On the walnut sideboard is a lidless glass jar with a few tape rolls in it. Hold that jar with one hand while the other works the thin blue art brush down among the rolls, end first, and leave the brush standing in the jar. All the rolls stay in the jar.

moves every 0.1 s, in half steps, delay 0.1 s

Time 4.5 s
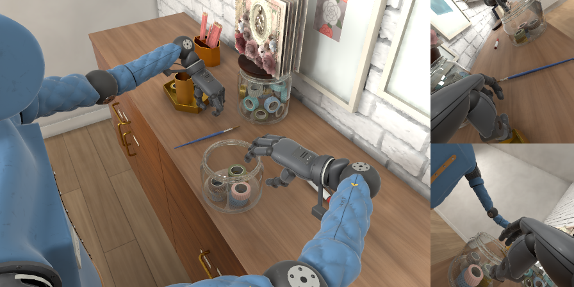C540 R523645396451577542442436550054t517512624i527582624m506582624r484582621e521612305 L492675493502600498421503561017t517477607i526431609m506456575r487460567e419628461

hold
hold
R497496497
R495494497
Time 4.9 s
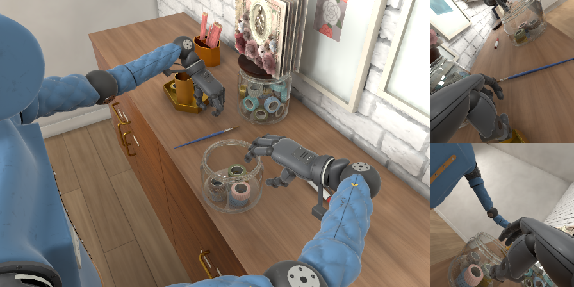C540 R523645396451576542443436550054t517512624i527582624m506582624r484582621e521612304 L492675494502600498421503561017t517477607i526431609m506456575r487460567e419628461

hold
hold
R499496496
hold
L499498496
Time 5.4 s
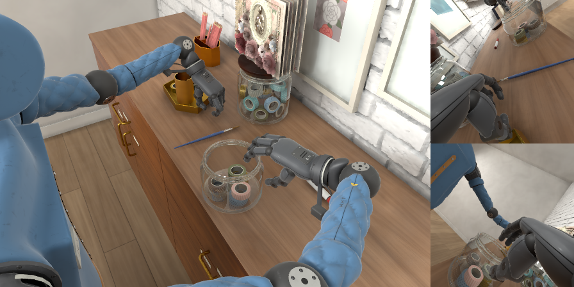C540 R522645396451576542443436550054t517512624i527582624m506582624r484582621e521612304 L492675494502600498421503561017t517477607i526431609m506456575r487460567e419628461

L503498490501504498500
L507498481501508498500
L513498464500514500500
L519498451500518500500
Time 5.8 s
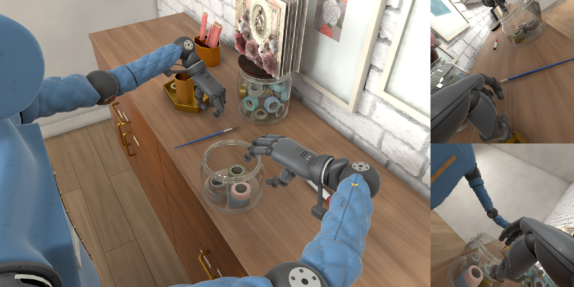C540 R522644396451576542443436550054t517512624i527582624m506582624r484582621e521612304 L493676492503600498422503563017t517477607i526431609m506456575r487460567e420629460

L523498444500522500500
L523498442500522500500
L525498443501522498500
L520498445498522499500
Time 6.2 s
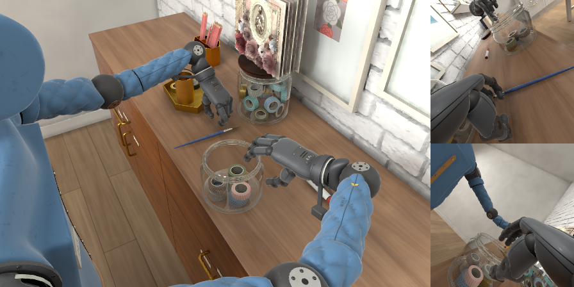C540 R522644396451576542443436550054t517512624i527582624m506582624r484582621e521612304 L498676481502600498433503574017t517477607i526431609m506456575r487460567e424630457

L515498458498516499500
L509498471500510500500
L502498484
hold
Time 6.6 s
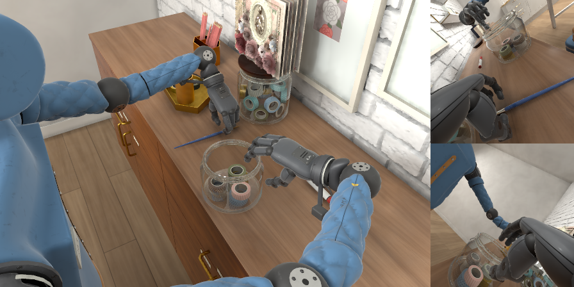C540 R522644396451576542443436550054t517512624i527582624m506582624r484582621e521612304 L502676472502600497443504582017t517477607i526431609m506456575r487460567e428631454

hold
hold
hold
L497494497
L495492495
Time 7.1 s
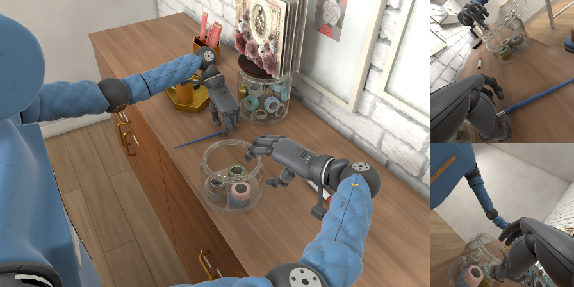C540 R522645396451576542443436550054t517512624i527582624m506582624r484582621e521612304 L503676472502600497443504582017t517477607i526431609m506456575r487460567e428631454

hold
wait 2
R496498499
R494502500 L499498498
R491504502
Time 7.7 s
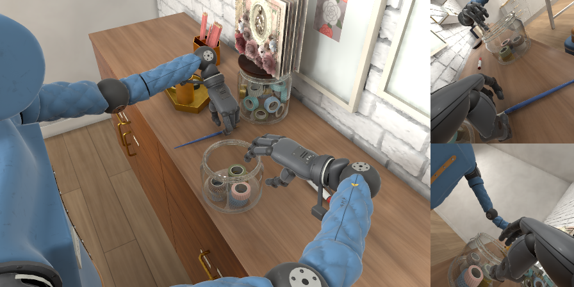C540 R522645396451576542443436550054t517512624i527582624m506582624r484582621e521612304 L502676471502600497443504582017t517477607i526431609m506456575r487460567e427631454

R491506502 L499500498
R493506502
R493506502 L496498499
R491506502 L496500499
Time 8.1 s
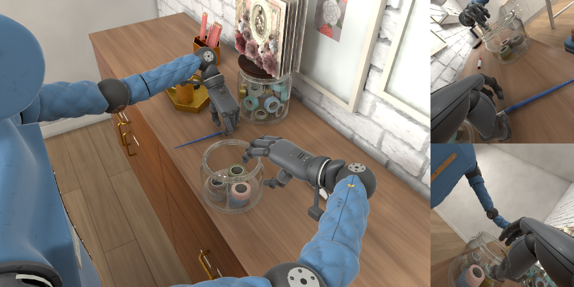C540 R521646397451576542443436550054t517512624i527582624m506582624r484582621e520613304 L502677471502600497443504582017t517477607i526431609m506456575r487460567e428631454

R491506502501498498500
R493506502 L499500498
R494506500
R494506498 L497498497
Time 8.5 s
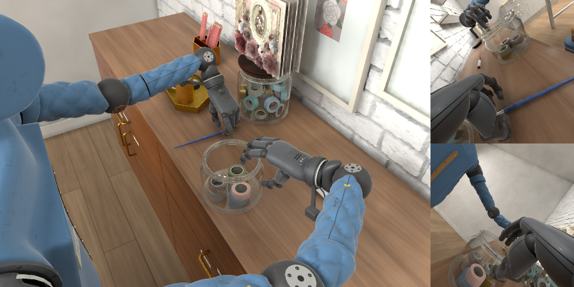C540 R520649398451577542442436550054t517512624i527582624m506582624r484582621e520614306 L502677472502600497443504582017t517477607i526431609m506456575r487460567e428631454

R494506498 L497498497
R496506501 L497500497501500498500
R496506501
R496506499 L499500498
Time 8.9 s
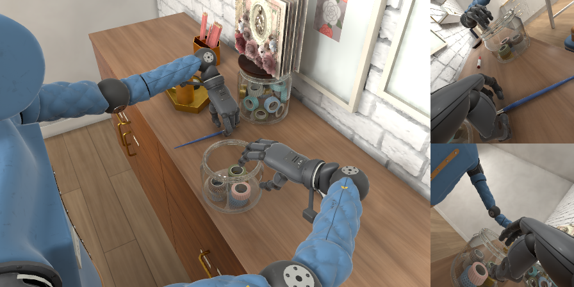C540 R519650398451577542442436550054t517512624i527582624m506582624r484582621e519615306 L502678472502600497443504582017t517477607i526431609m506456575r487460567e428631454

R497506497 L499502498
R497506497 L497506495
R497508497 L497508495
R497508497 L499508498
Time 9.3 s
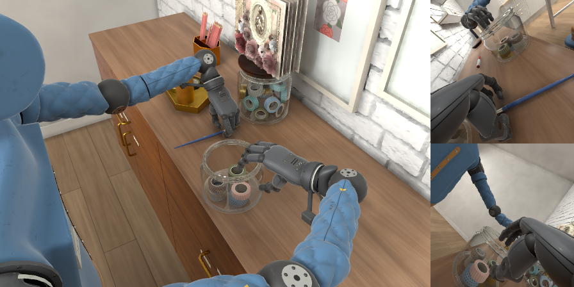C540 R519653399451577542442436550054t517512624i527582624m506582624r484582621e519616307 L502680472503600497443504582017t517477607i526431609m506456575r487460567e428632453

R499508498 L499508498
R499508498 L497506497
R499498498 L497496497
R499492498
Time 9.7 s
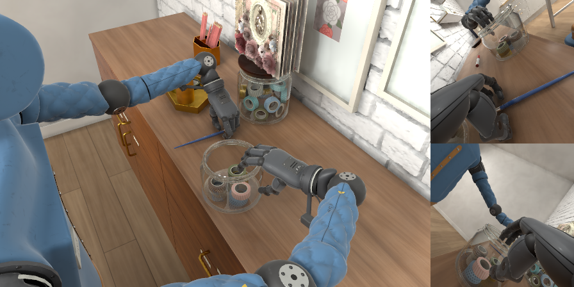C540 R519655399451577542442436550054t517512624i527582624m506582624r484582621e518617308 L502681472503600497443504582017t517477607i526431609m506456575r487460567e428632453

hold
hold
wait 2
Rt500501500i500499500 Lt500500501
Rt500505500i500495500m500495500r500495500 L497498497498494499500t500495500i500505500
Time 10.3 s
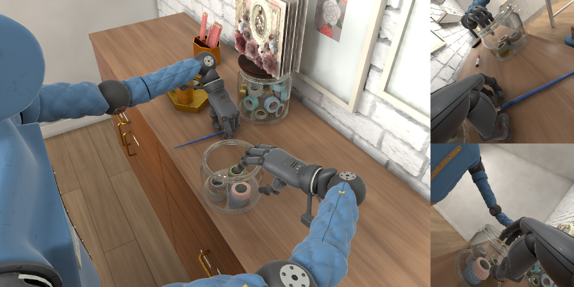C540 R519654399451577542442436550054t517512624i527582624m506582624r484582621e518617308 L502681472503600497443504582017t517477607i526431609m506456575r487460567e428632453

L497500497499488498500
Rt500505500i500495500m500495500r500495500 L497500497499490498500t500496500i499505500
Rt500504500i500495500m500495500r500495500 L497500495496492499500i499505500
Rt500504500i500495500m500495500r500495500 L499500496496494499500t500498500i499505500
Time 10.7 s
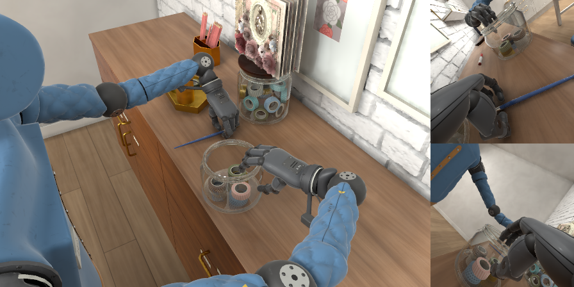C540 R519654399451577542442436550045t517516624i526577625m506577624r485578621e518617308 L502681472504600496439505579010t517473607i526436609m506456575r487460567e426634453

Rt500504500i500496500m500495500r500495500 L497500497499494498500i499505500
Rt500504500i500496500m500495500r500495500 L497502497t500497500i499505500
Rt500504500i500496500m500495500r500494500 L497500497500496500500t500497501i499505500
Rt500504500i500496500m500495500r500500499 Lt501497501i500505500
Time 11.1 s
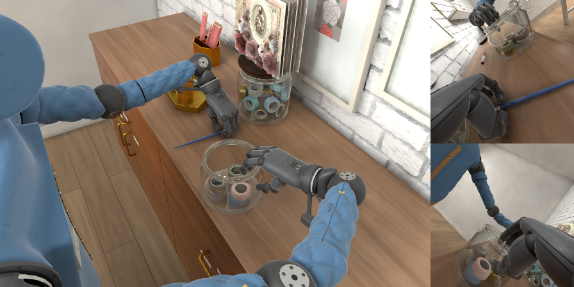C540 R519654399451577542442436550034t517521624i526572624m506571624r485572621e518617308 L502681472505600495436507576005t517471607i525442609m506456575r487460567e424635454

Rt500504500i500496500m500495500 Lt501497501i500505500
Rt500499500i500496500m500495500r500501500 Lt501496500i500505500
Ri500496500m500495500 Lt500496500
Ri500501500m500495500 Lt500499500i500501499
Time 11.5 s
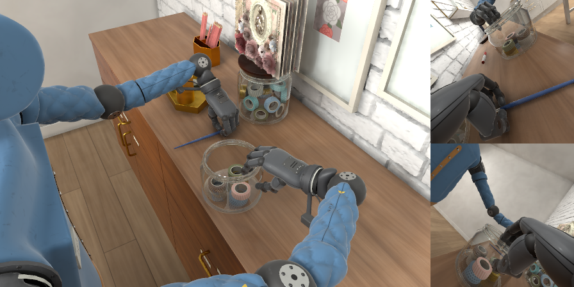C540 R519655399451577542442436550026t517523624i525567625m506565624r485572621e518617308 L502681472505600495434507575000t517468607i524448609m506456575r487460567e424636454

Ri500501500m500495500 Lt501498499i500503497m500500498r500500498
Rt500502500i500499500m500500499r500499500 L499502496t501496498i500505496m500500497r500500497
Rt500506499i500496499m500499499 Lt501495498m500500497r500500497
Rt500507499i500496499r500498499 Lt501494498i500505497m500500497r500500497
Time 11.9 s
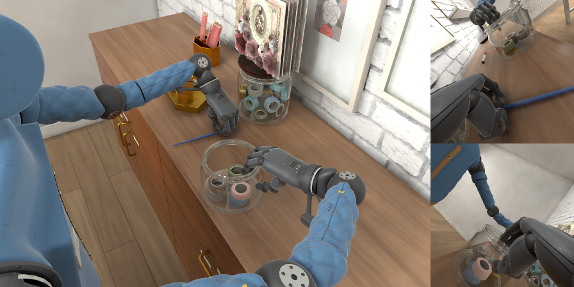C540 R519654399451577542442436550026t517522624i525567625m506561625r485572621e518617308 L502681472505600495434507575000t517467607i524449608m506456573r487460565e424636454

L497496495t501495499i500505498m500500497r500500497
Rm500498499 L497490495t501496499i500504498m500500497r500500497
Rt501506499i500497500 L499478498m500500497r500500497
Rm500497499 L499464496499502496500i500504498m500500497r500500497
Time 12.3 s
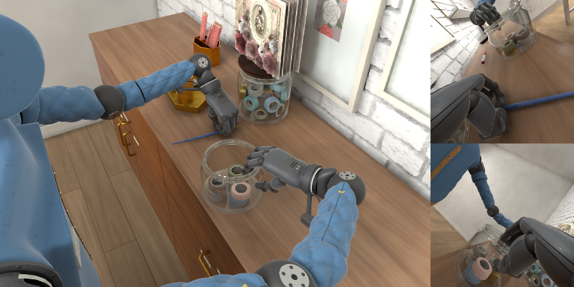C540 R519654399451577542441436550023t517524623i525565624m506562624r485571621e518617308 L502680472505600495434507575000t517466607i524449609m506456570r487460561e424636454

Rt501507498i500496499 L496442484500510485500m500500497
Rt501508499i500495499m500496499 L492426475502518476500m500500497r500499498
Rt501509499i500495499 L492414469502522468500m500499498
Rt501509498 L493410465502526461500
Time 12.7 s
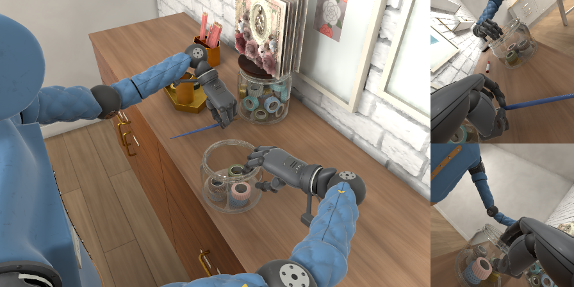C540 R519654399451577541441436550022t517525623i525564624m506561625r485571621e518617308 L502667469518598495443515581000t517466607i524449609m506456565r487459558e418638456

Rt501510498i500495499 L491410465500528461500
L490412466500528461500t501497499i500503498r500499500
L493412465502528461500
L494412466502526461500
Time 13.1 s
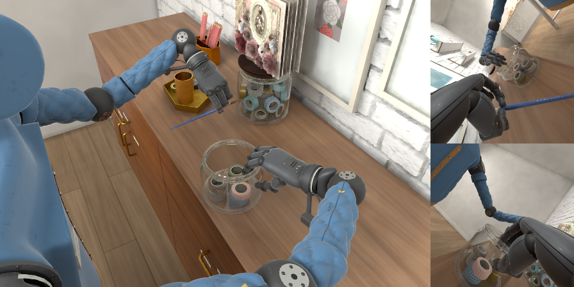C540 R519654399452577541441436550021t517525623i525564625m506561625r485571621e518617308 L501647461545588489468527591000t517466607i524449609m506455565r487458558e415639456

L495412464500526459500
L494416461500528461500
L494422459502528461500
L494426453502528459500
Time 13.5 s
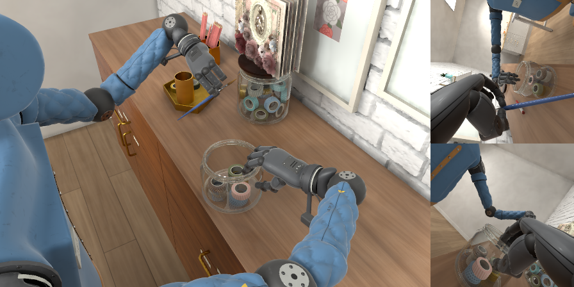C540 R519654399452577541441436550021t517525623i525564625m506561625r485571621e518617308 L501627453567571478497532595000t517466607i524449609m506455565r487458558e417639455

L494434443502528461500
L494440436502526461500
L495450431502526461500
L494460426501526463500
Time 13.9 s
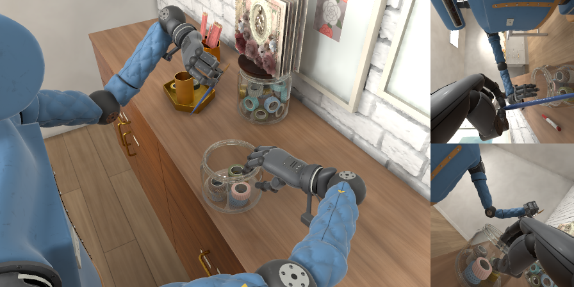C540 R519654399452577541441436550021t517525623i525564625m506561625r485571621e518617308 L500614442578552466522527594000t517466607i524449609m506455565r487458558e421640452

L495470422501524465500
L496476420500522467500
L496478420502522469500
L496480420502522469500
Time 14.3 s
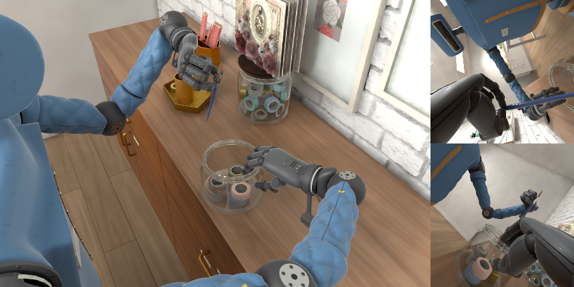C540 R519654399452577541441436550021t517525623i525564625m506561625r485571621e518617308 L499607425582530452545517588000t517466607i524449609m506455565r487458558e425645445

L495482422502522469500
L496484429501520471500e514508477
L498486446501514480500e503500497
L496492466501508488500e502498501
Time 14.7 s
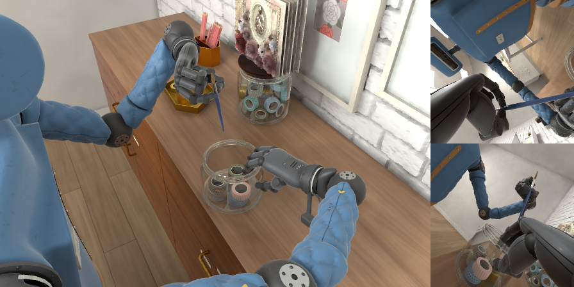C540 R519654399452577541441436550021t517525623i525564625m506561625r485571621e518617308 L499602408578512439561503579000t517466607i524449609m506455565r487458558e429648438

L498494485500504494500
hold
hold
hold
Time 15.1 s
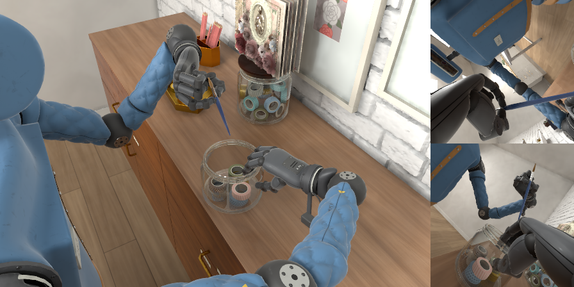C540 R519654399452577541441436550021t517525623i525564625m506561625r485571621e518617308 L499601403576508436564500577000t517466607i524449609m506455565r487458558e429648438

L496504491
L496510484496500499500
L494520474494502500500e484520492
L494530467492502500500e472524497
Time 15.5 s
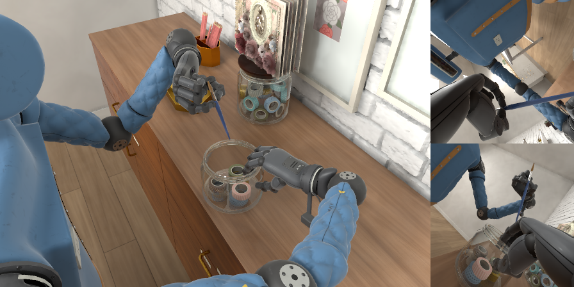C540 R519654398452577541441436550021t517525623i525564625m506561625r485571621e518617308 L498603401576506436564501577000t517466607i524449609m506455565r487458558e429649437

L494540474e471526492
L496546484
Ri500494499m500496498r500499500 L498550491501502498500
L499550496
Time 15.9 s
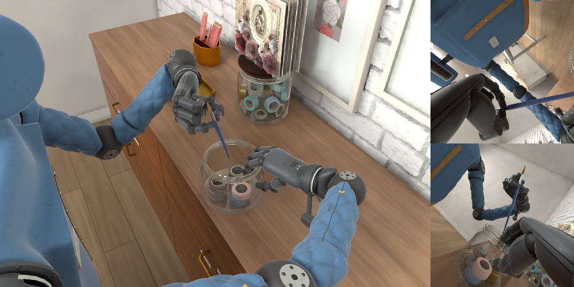C540 R519654399452577541441436550021t517525624i525564625m506561625r485571621e518617308 L498613396576504435565503576000t517466607i524449609m506455565r487458558e423655435

L498550499502500499500
L498548499505500497500
L498548499505500497500
L498546499504500499500
